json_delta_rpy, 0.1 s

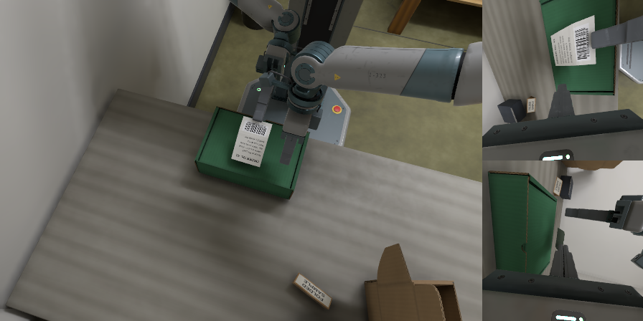R 464 -79 956, 98 -1 -21, 21 0 98, 0. L 549 14 947, 34 -1 -94, -94 1 -34, 0. Base. Camera 876 5 1686, -36 -12 -92, -29 96 0

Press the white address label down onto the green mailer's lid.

{}
